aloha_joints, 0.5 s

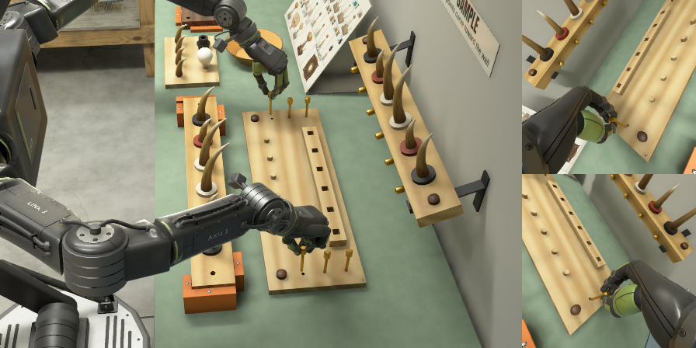R joints 101 48 -112 82 95 -39 4, 619 -243 88, 5 -1 -100, 87 49 4, 4, tips 16 37 123, 24 55 125, 7 58 125, -10 40 59, -21 40 53. L joints 105 48 -118 79 105 -36 -6, 622 272 87, 5 1 -100, -86 50 -4, 5, tips 15 -36 124, 24 -57 126, 6 -55 125, -10 -40 59, -21 -40 53. Torso joints 400. Base. Camera 420 -1076 1089, 10 72 -69, 99 -12 2
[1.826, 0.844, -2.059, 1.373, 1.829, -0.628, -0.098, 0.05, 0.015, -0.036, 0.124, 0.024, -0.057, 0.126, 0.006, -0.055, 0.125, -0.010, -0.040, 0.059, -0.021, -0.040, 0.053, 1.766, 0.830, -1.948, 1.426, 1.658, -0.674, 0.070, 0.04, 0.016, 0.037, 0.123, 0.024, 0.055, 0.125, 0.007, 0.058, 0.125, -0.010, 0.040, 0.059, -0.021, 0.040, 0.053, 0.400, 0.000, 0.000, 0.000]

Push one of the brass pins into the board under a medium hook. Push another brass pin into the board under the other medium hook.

[1.870, 1.137, -2.093, 1.848, 0.931, -0.403, 0.580, 0.00, 0.016, -0.042, 0.122, 0.023, -0.051, 0.124, 0.006, -0.053, 0.124, -0.011, -0.042, 0.056, -0.021, -0.041, 0.051, 1.763, 1.105, -1.954, 1.901, 0.800, -0.512, 0.716, 0.00, 0.015, 0.049, 0.119, 0.022, 0.049, 0.123, 0.006, 0.050, 0.122, -0.011, 0.042, 0.057, -0.021, 0.041, 0.051, 0.400, 0.000, 0.000, 0.000]
